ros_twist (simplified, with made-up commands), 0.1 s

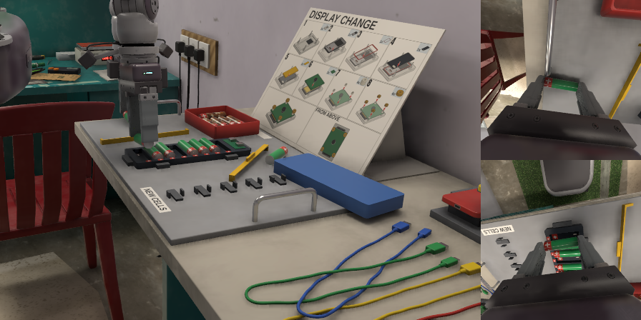R 333 23 64, 1 -14 -99, -7 99 -14, 64. L 364 282 34, -1 0 -100, 3 -100 0, 64. Base. Camera 115 -939 363, 37 87 -33, 92 -38 4

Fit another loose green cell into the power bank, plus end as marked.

right_twist: {linear: {x: -0.014, y: 0.015, z: -0.063}, angular: {x: 0.00, y: 0.01, z: -0.09}}
right_gripper: {position: 0.052}
left_twist: {linear: {x: 0.000, y: 0.000, z: 0.000}, angular: {x: 0.00, y: 0.00, z: 0.00}}
left_gripper: {position: 0.052}
cmd_vel: {linear: {x: 0.000, y: 0.000}, angular: {z: 0.00}}
